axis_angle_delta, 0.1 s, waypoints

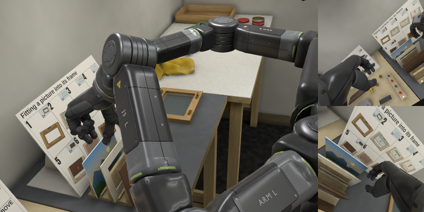R 560 14 152, -22 -2 -97, 97 10 -22, 20, tips 15 30 124, 23 64 126, 6 65 125, -10 40 66, -21 39 60. L 429 323 333, 0 0 -100, -100 0 0, 20, tips 15 -30 124, 24 -65 125, 6 -64 125, -10 -40 66, -22 -39 60. Base. Camera 40 801 754, 39 -77 -51, -90 -42 -6

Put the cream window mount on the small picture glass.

right position: -1.1 9.4 2.0; rotation: -0.04 0.72 0.69 1.6; gripper: 2.0; thumb: 0.0 0.0 0.0; index: 0.0 0.0 0.0; middle: 0.0 0.0 0.0; ring: 0.0 0.0 0.0; little: 0.0 0.0 0.0
left position: 0.0 -0.1 0.1; rotation: 0.46 -0.88 0.08 0.1; gripper: 2.0; thumb: 0.0 0.0 0.0; index: 0.0 0.0 0.0; middle: 0.1 0.0 0.0; ring: 0.0 0.0 0.0; little: 0.1 0.0 0.0
base: 0.0 0.0 0.0
